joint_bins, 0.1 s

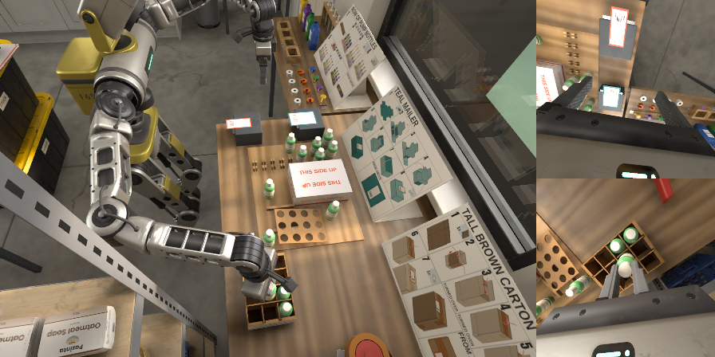R joints 55 82 -53 70 -98 76 9, 431 -618 174, 24 -10 -97, -37 -93 0, 21. L joints 104 28 -90 92 -77 96 -116, 455 97 294, 0 0 -100, 0 100 0, 110. Torso joints 445. Base. Camera 388 -794 948, 7 54 -84, 100 -7 4

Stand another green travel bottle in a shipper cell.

125 127 127 128 128 124 128 34 128 128 128 128 128 128 128 255 128 128 128 128
